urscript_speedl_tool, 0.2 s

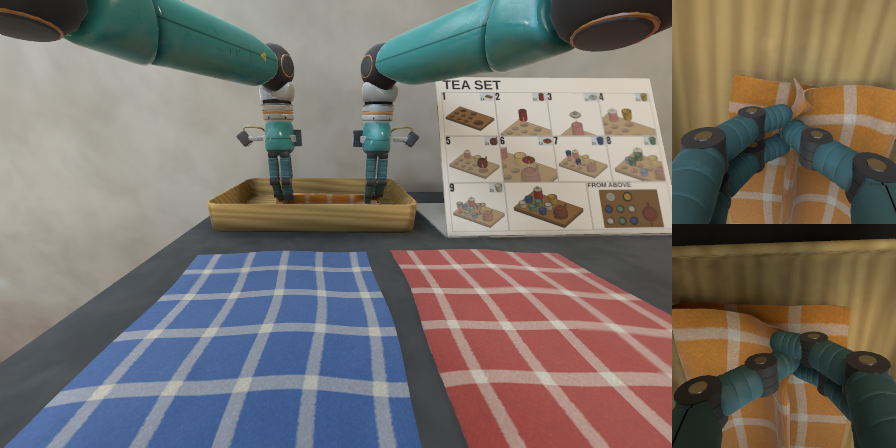R 80 134 485, -1 100 3, 1 3 -100, 0, tips 0 2 139, 12 -1 142, -12 12 147. L -111 133 482, 1 100 0, -1 0 100, 0, tips 0 7 144, 12 -2 146, -12 -2 146. Base. Head 0 23. Camera 974, 0 39 92, 100 0 0

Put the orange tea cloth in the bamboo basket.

speedl(in_tool([-0.002, 0.010, -0.002, -0.03, 0.00, 0.00]), a=5) # right
rq_move(255) # right
set_thumb([0.000, 0.000, 0.000]) # right
set_index([0.000, 0.000, 0.000]) # right
set_middle([0.000, 0.000, 0.000]) # right
speedl(in_tool([0.000, -0.006, -0.001, 0.04, 0.00, 0.00]), a=5) # left
rq_move(255) # left
set_thumb([0.000, 0.000, 0.000]) # left
set_index([0.000, 0.000, 0.000]) # left
set_middle([0.000, 0.000, 0.000]) # left
set_base([0.000, 0.000, 0.00])
set_head([0.00, 0.00])
